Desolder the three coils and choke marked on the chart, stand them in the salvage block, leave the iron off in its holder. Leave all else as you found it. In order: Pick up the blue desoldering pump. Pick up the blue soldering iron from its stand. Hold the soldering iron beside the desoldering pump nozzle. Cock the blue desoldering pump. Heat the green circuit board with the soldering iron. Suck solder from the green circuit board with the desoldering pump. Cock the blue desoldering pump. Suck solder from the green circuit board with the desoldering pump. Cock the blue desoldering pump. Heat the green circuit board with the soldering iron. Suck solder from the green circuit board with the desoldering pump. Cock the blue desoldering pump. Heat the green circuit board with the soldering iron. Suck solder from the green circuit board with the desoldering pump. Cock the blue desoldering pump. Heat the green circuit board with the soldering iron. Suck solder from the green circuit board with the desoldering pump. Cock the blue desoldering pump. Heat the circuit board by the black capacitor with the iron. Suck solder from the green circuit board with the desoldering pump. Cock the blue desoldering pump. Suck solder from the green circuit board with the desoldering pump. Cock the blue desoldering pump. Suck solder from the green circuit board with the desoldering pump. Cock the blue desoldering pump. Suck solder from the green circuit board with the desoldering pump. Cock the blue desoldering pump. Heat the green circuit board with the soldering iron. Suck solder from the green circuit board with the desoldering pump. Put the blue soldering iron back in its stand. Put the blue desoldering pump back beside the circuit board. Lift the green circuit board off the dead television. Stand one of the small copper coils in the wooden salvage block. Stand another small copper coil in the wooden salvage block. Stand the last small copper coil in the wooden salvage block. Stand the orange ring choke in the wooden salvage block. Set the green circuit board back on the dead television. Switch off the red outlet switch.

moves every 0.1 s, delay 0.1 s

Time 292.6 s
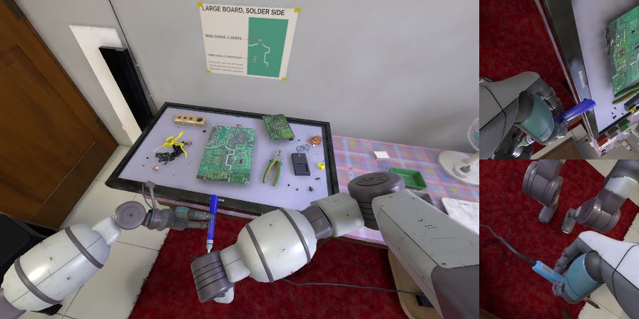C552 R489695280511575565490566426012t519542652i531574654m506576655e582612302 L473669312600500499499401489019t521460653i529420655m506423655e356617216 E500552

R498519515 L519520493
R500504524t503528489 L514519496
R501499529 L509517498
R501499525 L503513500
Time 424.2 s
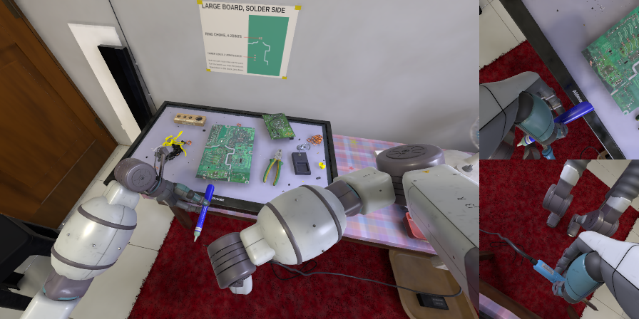C552 R499676283511576565491565425013t519542653i529575654m506576655e589597310 L466660321590542488541410488018t521462653i530423655m506423655e387641219 E500552

R474543490 L515513477493490492500
R479545496500500502500 L517516482496493495500
R483544502 L517519486498497497500
R490530511 L519521489499499499500
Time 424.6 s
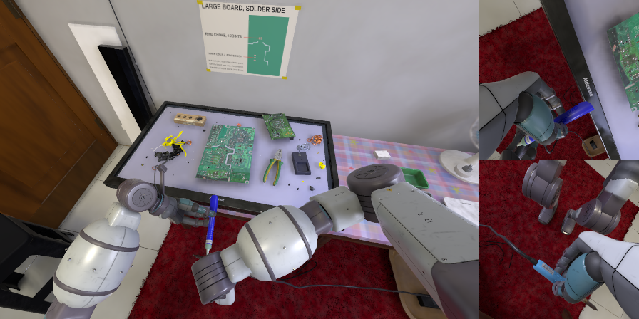C552 R489694279510575565489566425013t519542653i529575654m506576655e580608305 L473666313594533497533406499018t521462653i530423655m506423655e393644208 E500552

R497512520e499495504 L517522492t502488497m500505498
R501501525 L513521496
R501500524 L507518498
R501500517 L502511500
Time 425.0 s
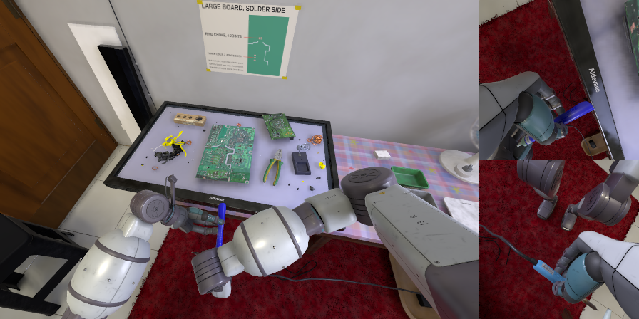C552 R487699285510575565489566425013t519542653i529575654m506576655e580607307 L478673310595532496532405500018t521462653i530423655m506423655e396646205 E500552

L500504500
hold
hold
L500500500
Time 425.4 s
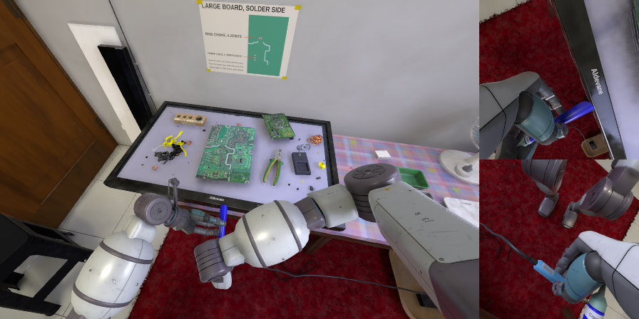C552 R488699290509576565489565425013t519542653i529575654m506576655e581605307 L479676310595532497532405500018t522462653i530423655m506423655e397646205 E500552

R500500506 L500502502
R500500516 L500504505500499499500
R500500522 L499505507
R501500521 L499503506500499499500
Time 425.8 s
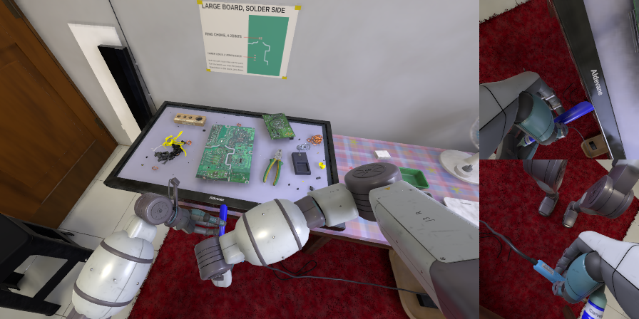C552 R488699294509576565489566425013t519542653i529575654m506576655e581603309 L479677312595532497532405500018t522462653i530423655m506423655e398646205 E500552

R501500516 L500500506
R500500513 L501500507
R500500513 L500500509
R500500516 L500499511
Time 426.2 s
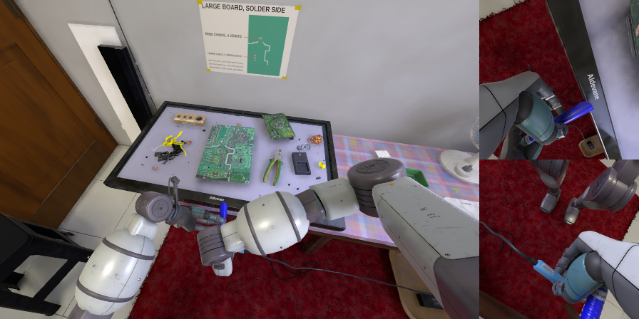C552 R488699299509576565489565425013t519542653i529575654m506576655e582602309 L479677314595531498531405500018t521462653i530423655m506423655e398647207 E500552

R501500518 L501499514
R501500521 L501498516
R501500522 L501498516
R501501522 L501499515
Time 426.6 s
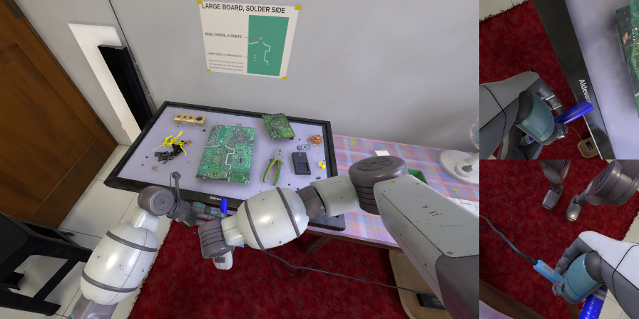C552 R488699305509575566489567426013t519542653i529575654m506576655e582600310 L479677319595531498531405500018t521461653i530423655m506422655e399647212 E500552

R501502520 L501499513
R501501518e500492505 L501499510
R501501516t505529489 L500499507
R501501513t506529489i500482493m500489495
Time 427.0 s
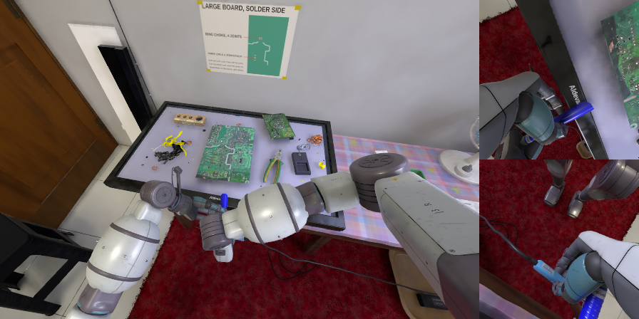C552 R488699311508573567490568427013t519542653i529575654m506576655e582598312 L479677324595531498531405500018t521461653i530423655m506422655e400648217 E500552

R502502511
L501499501
L501500501500499499500
hold
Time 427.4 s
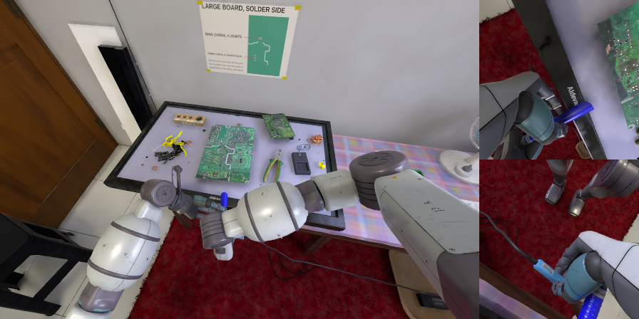C552 R488699312508573568490569428012t520542653i529575654m505575655e582598312 L479677325595531498532405500018t521460653i530422655m506422655e400648217 E500552

hold
L501499501500500500500
Lt502492498i499507498m500505498
Lt501497499i500502499m500502499
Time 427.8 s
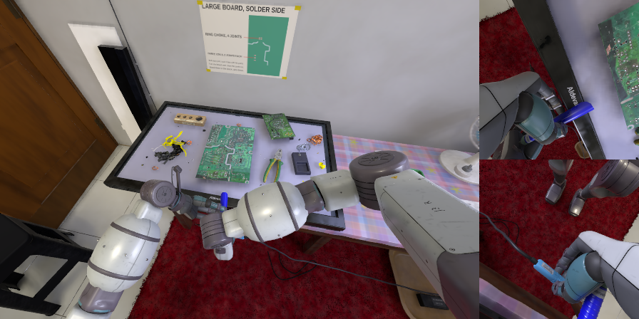C552 R488699312508573568490569428012t520542653i529575654m505575655e582598312 L479677325595531499531405500018t521460653i530422655m506422655e400648217 E500552

Lt500501500i501500500m500499500
L501500500i501500500
Lt500501500i500500499
Lt500502500i499500500m500500499
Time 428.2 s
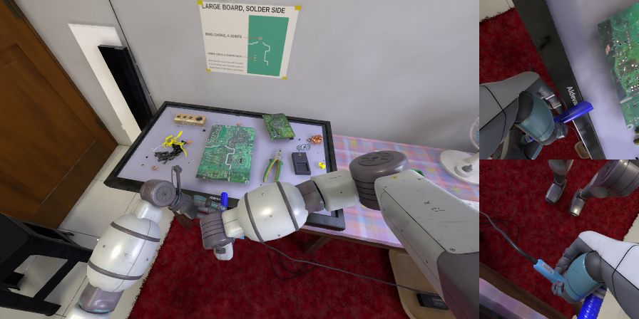C552 R488699312508572568490569428012t520542653i529575654m505575655e582598312 L479677325595531499531405500021t521461653i531420655m506419655e400648217 E500552

Lt500504500i500498500m500498500
Lt500507500i500494500m500494500
Lm500494499
Lm500497499
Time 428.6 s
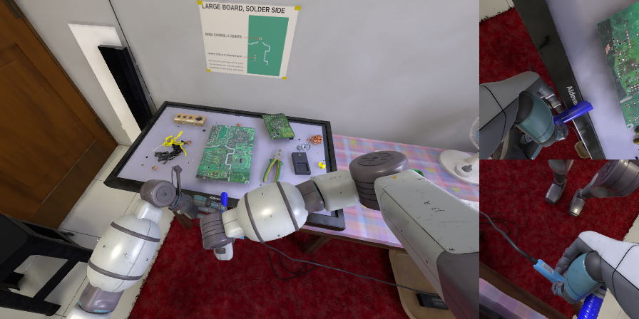C552 R488699312508572569490569428012t520542653i529575654m505575655e582598312 L479677325595531499531405500031t521467653i531416655m506415655e401648217 E500552

L499502501500500499500i499500500m500501500
L499503500500500494500
L499504499500500489500
L500505497500501486500
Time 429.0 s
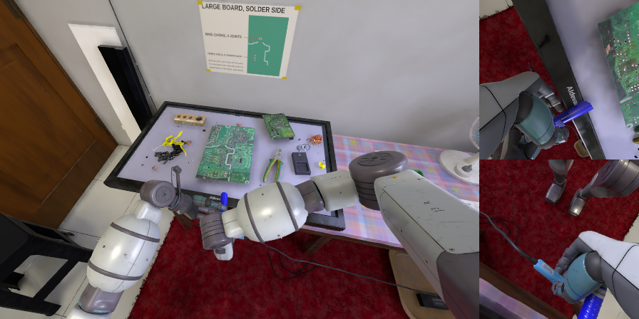C552 R488699312508572569490569428012t520542653i529575654m505575655e582598312 L479677325597526498526403500034t521469653i530414655m506415654e401648215 E500552

L499506498501501485500
L500506498500500485500
L500505498500500486500
L500503499500500491500
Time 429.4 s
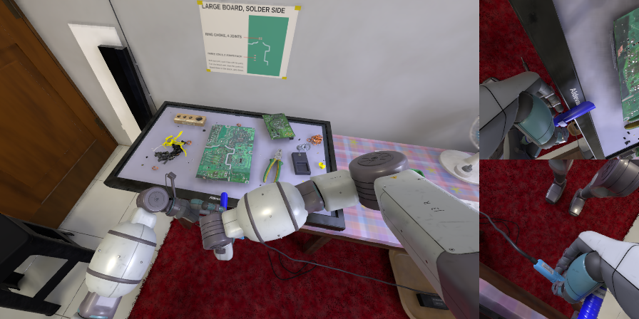C552 R488699312508572569490569428012t520542653i529575654m505575655e582598312 L479678324600506498506400499033t521469653i530415655m506415654e404649211 E500552

hold
L500501501500500499500
hold
hold
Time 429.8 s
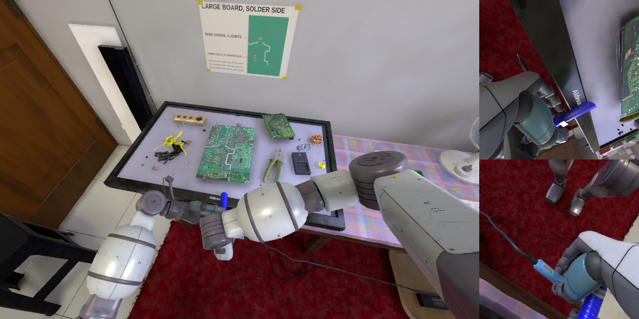C552 R488699312508572569490569428012t520542653i529575654m505575655e582598312 L479678323600500498500400499033t521469653i530415655m506415654e405650211 E500552

L500501500t500497500i500504500m500504500
L500502500t500496500i500506500m500505500
Lt500496500i500506500m500505500
Lt500496500i500500499m500505500
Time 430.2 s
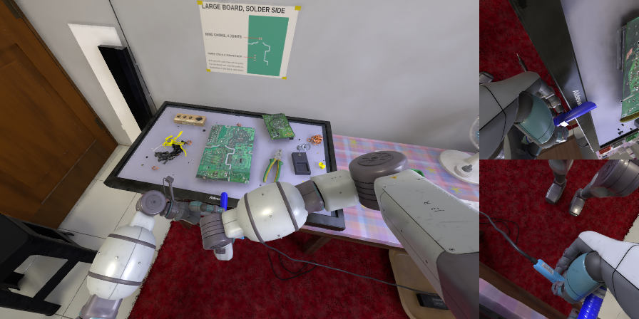C552 R488699312508572569490569428012t520542653i529575654m505575655e582598312 L479679323600500498500400499027t521466653i530418655m506419654e405650210 E500552

L501501500m500505500
Lt500502500i500499500m500505500
Lt500499500i500501500m500500499
Lt500496499i500502500m500500499
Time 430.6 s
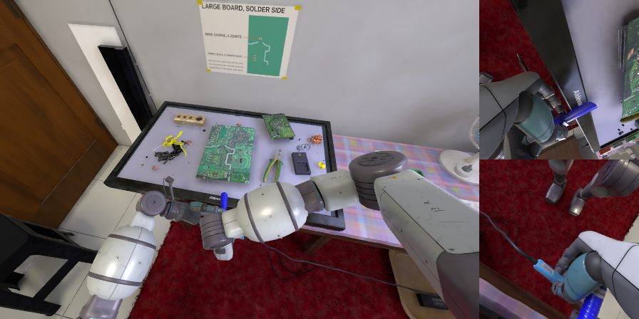C552 R488699312508572569490569428012t520542653i529575654m505575655e582598312 L479679323600500498500400499025t521465653i530417655m506424655e405650210 E500552

hold
hold
L500501501i500502500
hold
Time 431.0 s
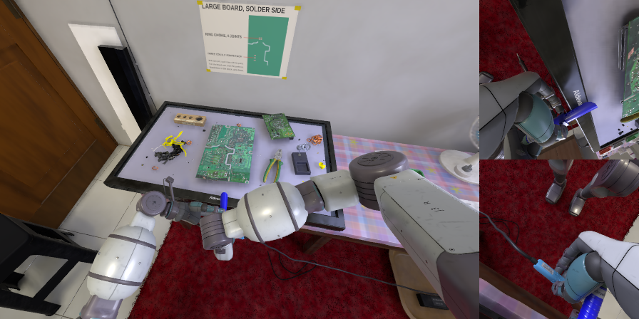C552 R488699312508572569490569429012t520542653i529575654m505575655e582598312 L479679323600500498500400499023t521464653i530418655m506423654e405650210 E500552

hold
R501501500 L501501500
R501501489
R501501479 L500501499
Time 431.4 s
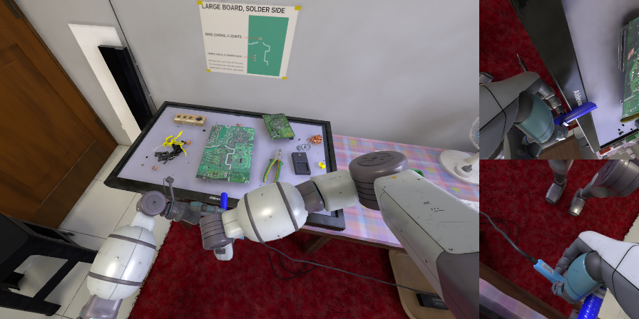C552 R488699311509572568490569428012t520542653i529575654m505575655e582599312 L480679323600500498500400499023t520464653i530419655m506423654e405650210 E500552

R500500470
R499499463 L500498499
R500497460 L500495499
R506489462 L498484500
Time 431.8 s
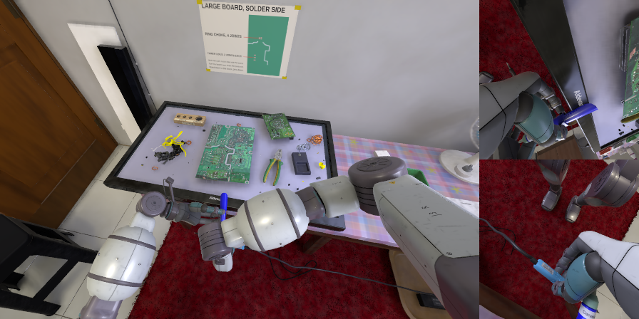C552 R488699298509575565489566425012t520542653i529575654m505575655e582603309 L479679322600500498500400499023t520464653i530419655m506422654e405649209 E500552

R514478469e510497498 L495472502
R522467484500499498500 L493465504502500500500t502497500
R526459499500498496500 L491466506505500500500
R528456510499498495500 L490469511510500500500
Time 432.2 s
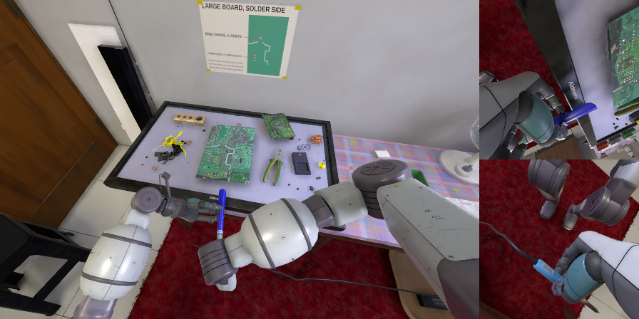C552 R494689288510575565490566425012t520542653i529575654m505575655e588598310 L477668323600500498500400497023t521464653i530418655m506422654e401648210 E500552

R528454512499497495500 L490471515516499500500
R529454513500497495500 L490473518520499500500
R529454513500497495500 L489474519521499500500
R528454514500498495500e523461508 L489474519520499500500
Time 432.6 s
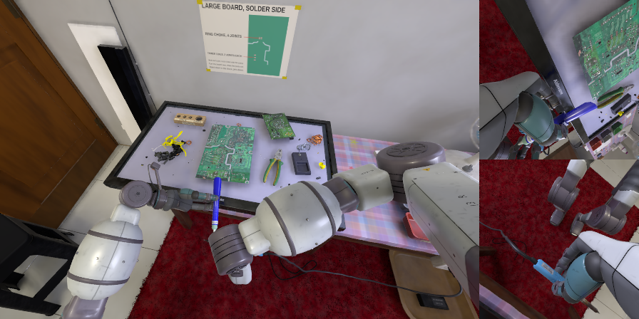C552 R506671292511575565497565424012t520542653i529575654m505575655e598585313 L473657330600502499501403475023t521464653i530418655m506422654e400648211 E500552

R527455516500498495500e521460507 L489474519520498500500
R523460521500498495500 L490475520520498500500
R519466528500498495500 L490476521520498500500
R512474537500498496500 L491479523520498500500
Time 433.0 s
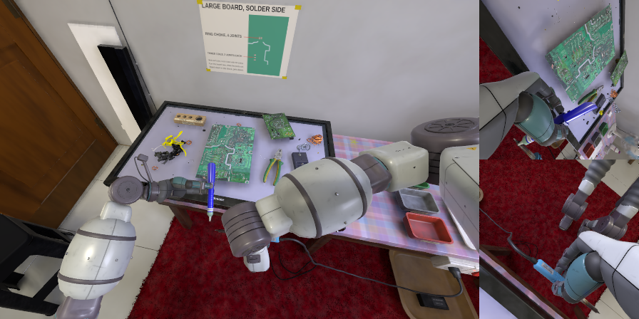C552 R516654299513575565504565424012t520542653i529575654m505575655e607570315 L469646338600503501503414449023t521464653i530418655m506422654e400648212 E500552

R506481545500498496500 L492482526520498500500
R501487551500498496500 L494486530521498500500
R499490555500499496500e496479507 L495489533521498500500e517505515
R498492555500499497500e494481508 L497492536520498500500e519506518
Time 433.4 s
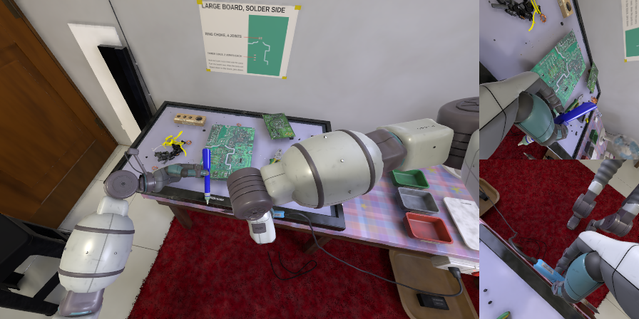C552 R518647317515575565509564424012t520542653i529575654m505575655e608560316 L466639349600503503504432427023t521464653i530418655m506422654e404649216 E500552

R498491555500498497500e492483508 L498493538520498500500
R498491555501498497500e491486508 L498495538520498500500
R498491555501498497500e489486508 L498495538520498500500
R498491555500498497500 L498495538520497500500
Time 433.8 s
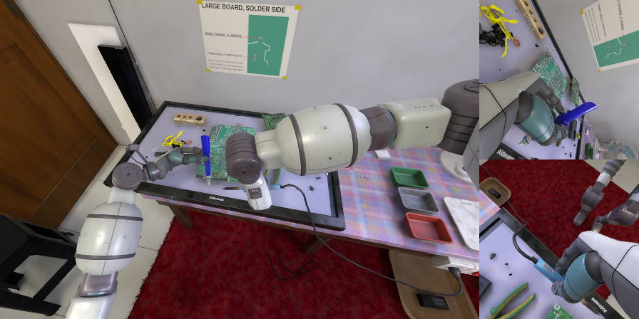C552 R517643339517574565513563424012t520542653i529575654m505575654e604554320 L465637364600502505505455411023t521464653i530418655m506423654e411651226 E500552

R498491555500497497500 L498495538520497500500
R498492554 L498496538520498501500
R498492553501498498500e483491509 L498496538520498501500e513497532
R494495549501498497500e479493510 L499498534518498500500e506495529
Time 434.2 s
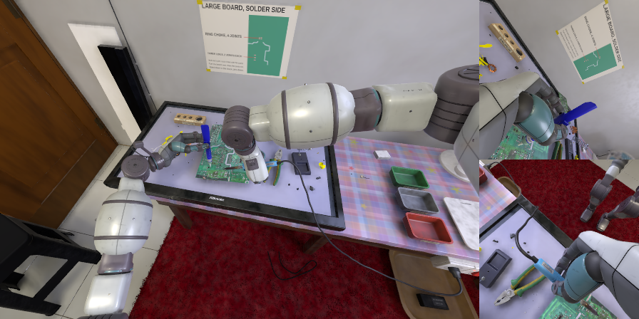C552 R517640359518574564517562424012t521542653i528575654m505574654e600552322 L464635377600501507507479403023t521464653i530418655m506423654e417651235 E500552

R490500543e475497511 L499504528515498500500e506495524
R484508532 L499512517509499500500e500496514
R481513523501499500500t502529488i501481493 L499517507e493497504
R477517516 L499514501e491499498
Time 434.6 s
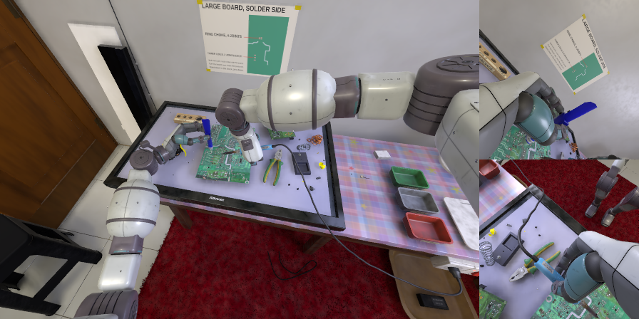C552 R512641377519574565520561424012t521542653i529575654m505574654e588552327 L464638389600500508508500400023t521464653i530418655m506423654e417649245 E500552

R477516513 Le496500498
R484511508 L500500500500499500500
R494504504
hold
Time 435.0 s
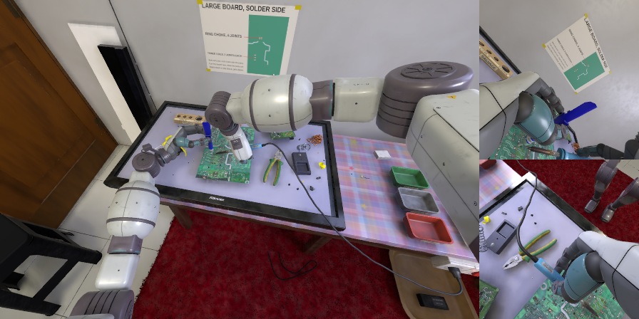C552 R505646382519574565521562424012t521542653i530575654m505574654e581555328 L464640389600500509509500400023t521464653i530418655m506423654e417649245 E500552

hold
hold
hold
hold
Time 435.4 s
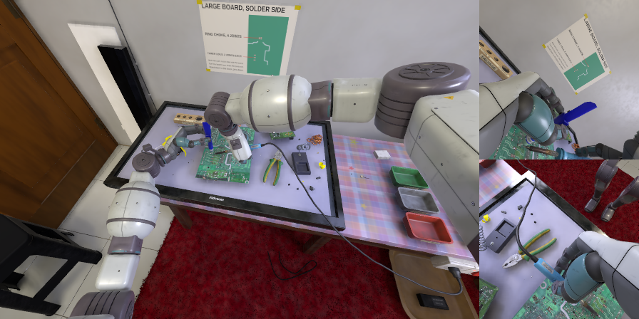C552 R505646382519573565521562424012t521542653i530575654m505574654e581555328 L464640389600500509509500400023t521464653i530418655m506423654e417649245 E500552

L499499499
hold
hold
hold
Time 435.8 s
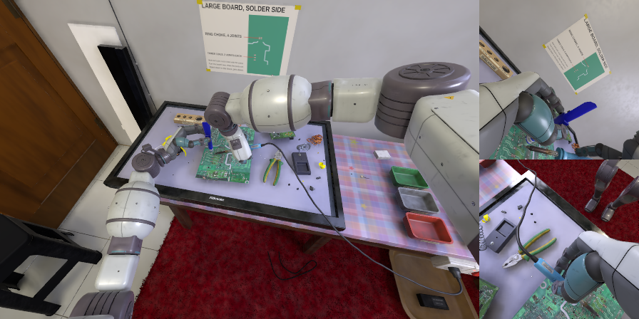C552 R505646382519573565521562424012t521542653i530575654m505574654e581555328 L463640389600500509509500400023t521464653i530418655m506423654e416649245 E500552

R495503504499498497500 L501501501
R490505507499497496500 L501501501500500501500
R489506506500497496500 L501501501
R494505503 L500501501499500501500
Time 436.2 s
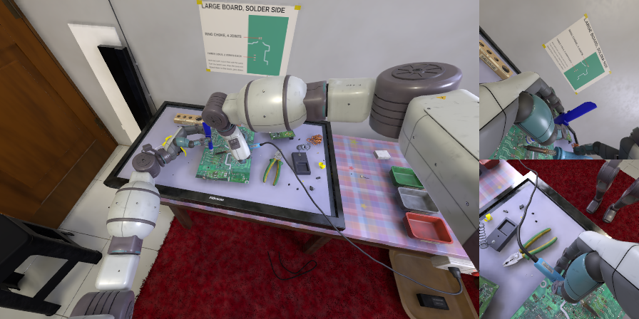C552 R503647384520573565524561424012t521542653i530575654m505574654e575556330 L464640389600501509509500400023t521464653i530418655m506423654e416649245 E500552

R499504500 L502501500499500501500
R500503500 L502500500
R500502499 L502501500500500501500
L501501501500500501500
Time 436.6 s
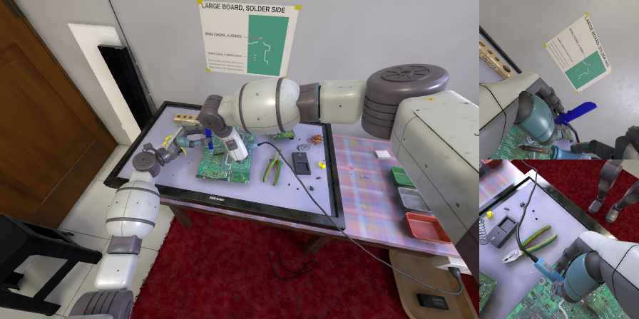C552 R502649384520573566526561425012t521542653i530575654m505574654e574556330 L464640390600502509509499400023t521464653i530418655m506423654e416648245 E500552

L501501501500500501500
hold
hold
Rt501529488i499480492m501491496
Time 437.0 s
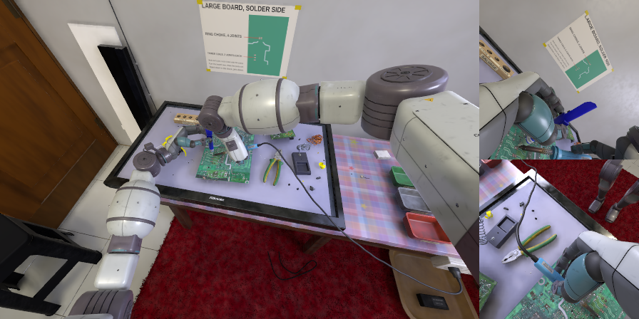C552 R502649384520573566526561425012t521542653i530575654m505574654e575557330 L465641390600503509509499400023t521464653i530418655m506423654e416648245 E500552

hold
hold
hold
hold
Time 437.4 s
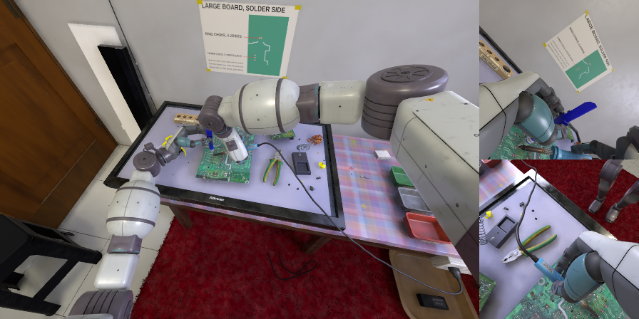C552 R502649384520573566526561425012t521542653i529575654m506574654e575557330 L465641390600503509509499400023t521464653i530418655m506423654e416648245 E500552

hold
hold
hold
hold
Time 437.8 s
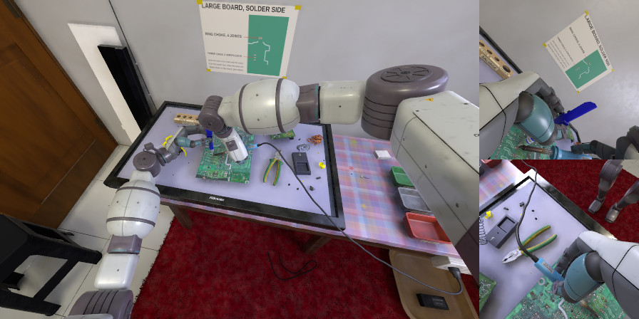C552 R502649384520573566526561425012t521542653i529575654m506574654e575557330 L465641390600503509509499400023t521464653i530418655m506423654e416648245 E500552

hold
hold
hold
hold
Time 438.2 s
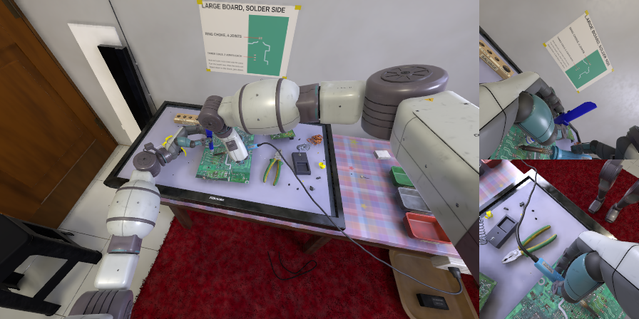C552 R502649384520573566526561425012t521542653i529575654m506574654e575557330 L465641390600503509509499400023t521464653i530418655m506423654e416648245 E500552

hold
Rt500529488 L500500499t500497499i500502499m500501500
hold
hold
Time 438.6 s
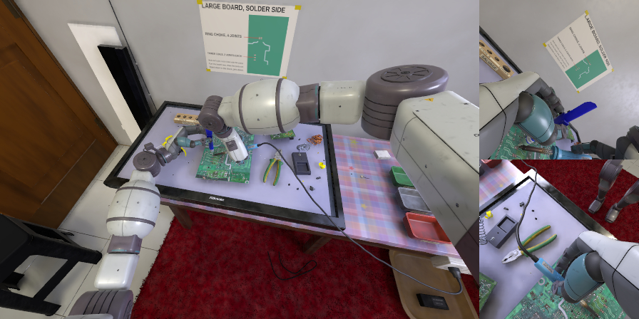C552 R502649384520573566526561425012t521542653i529575654m506574654e575557330 L465641390600503509509499400023t521464653i530418655m506423654e416648245 E500552

hold
hold
hold
hold
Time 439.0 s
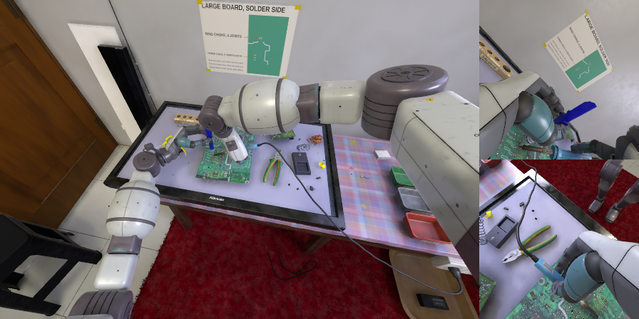C552 R502649384520573566526561425012t521542653i529575654m506574654e575557330 L465641390600503509509499400023t521464653i530418654m506423654e416648245 E500552

hold
hold
hold
hold
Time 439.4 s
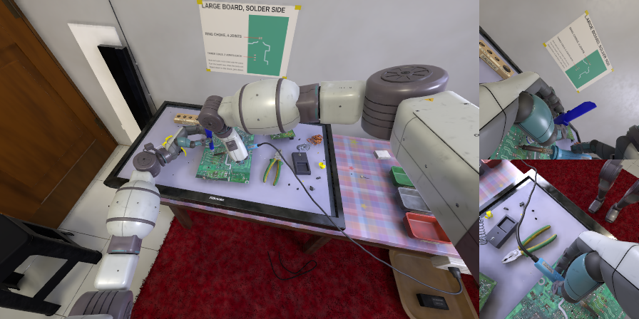C552 R502649384520573566526561425012t521542653i529575654m506574654e575557330 L465641390600503509509499400023t521464653i530418654m506423654e416648245 E500552

hold
hold
hold
hold
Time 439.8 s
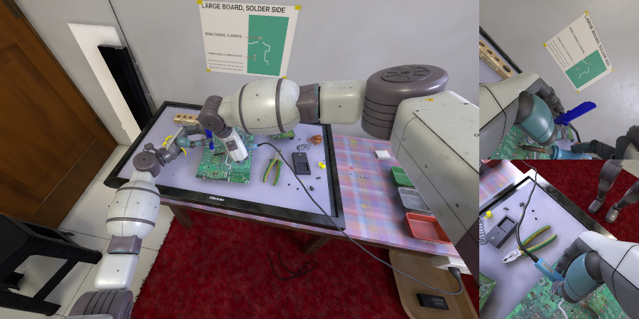C552 R502649384520573566526561425012t521542653i529575654m506574654e575557330 L465641390600503509509499400023t521464653i530418654m506423654e416648245 E500552

L500501500
hold
hold
hold
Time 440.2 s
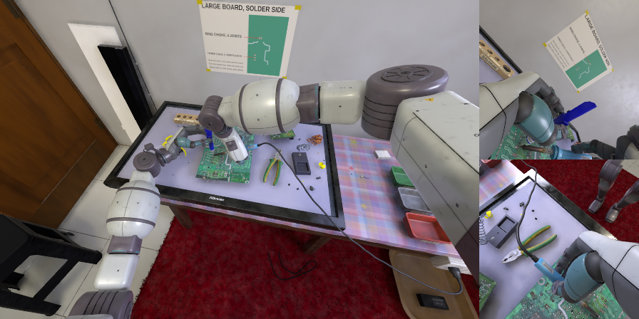C552 R502649384520573566526561425012t521542653i529575654m506574654e575557330 L465641390600503509509499400023t521464653i530418654m506423654e416648245 E500552

hold
hold
hold
R500500499
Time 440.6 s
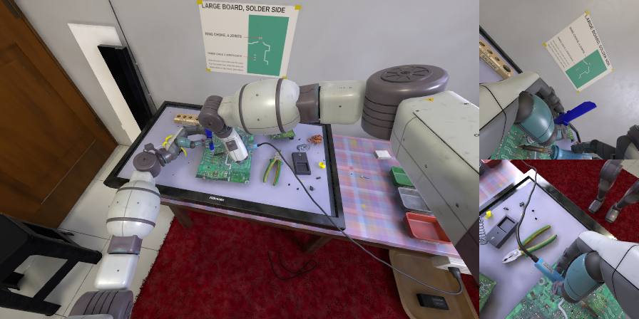C552 R502649384520573566526561425012t521542653i529575654m506574654e575557330 L465641390600503509509499400023t521464653i530418654m506423654e416648245 E500552

hold
hold
hold
hold
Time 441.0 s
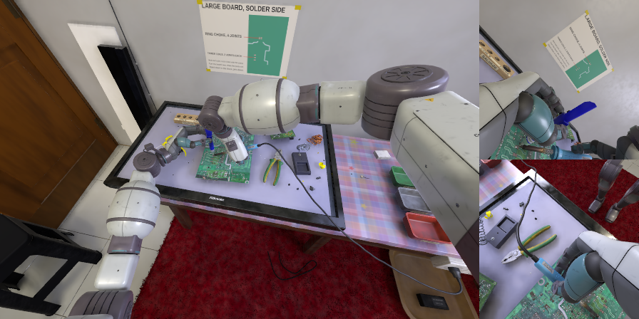C552 R502649384520573566526561425012t521542653i529575654m506574654e575557330 L465641390600503509509499400023t521464653i530418654m506423654e416648245 E500552

hold
hold
hold
L500500499
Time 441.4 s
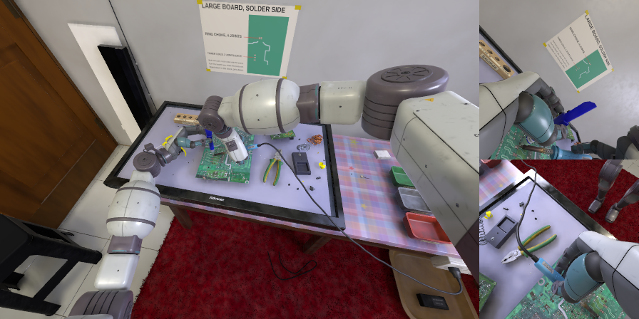C552 R502649384520573566526561425012t521542653i529575654m506574654e575557330 L465641390600503509509499400023t521464653i530418654m506423654e416648245 E500552

Rt499529488m501492496
hold
hold
hold
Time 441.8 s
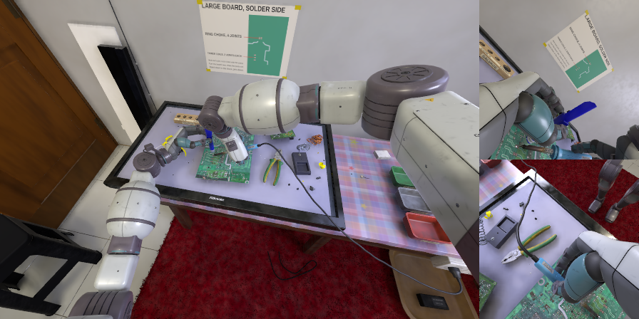C552 R502649384520573566525561425012t521542653i529575654m507574654e575557330 L465641389600503509509499400023t521464653i530418654m506423654e416648245 E500552

hold
hold
hold
R504499500499499500500 L500503500
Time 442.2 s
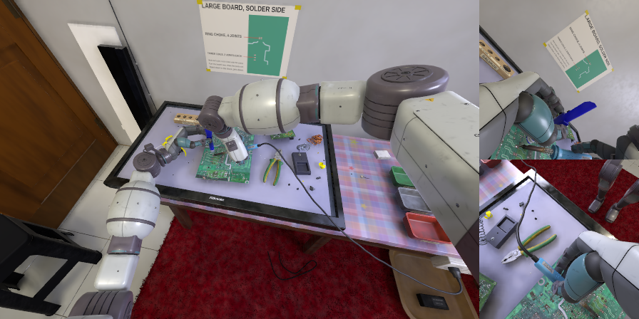C552 R502649384520573566525561425012t521542653i529575654m507575654e575557330 L465641389600503509509499400023t521464653i530418654m506423654e416648245 E500552

R508497500 L500506501
R507497500
L500501500
R500500500
